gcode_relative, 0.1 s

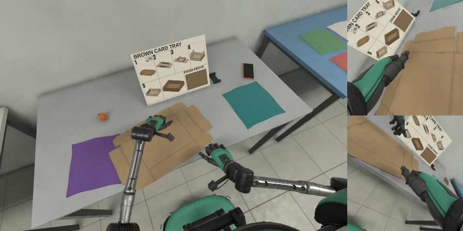R 338 -104 842, 10 0 -99, 99 0 10, 0, tips 64 95 80, 23 80 105, 5 84 111, -13 79 105, -32 69 91. L 557 83 870, 0 -1 -100, -84 54 0, 0, tips 64 -96 80, 23 -81 105, 5 -86 113, -13 -79 106, -33 -70 92. Base. Camera 201 111 1601, 49 -15 -86, -34 -94 -4

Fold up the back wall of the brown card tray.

T1 M100 (thumb) 2.0 -2.0 1.0
T1 M100 (index) 0.0 1.2 2.0
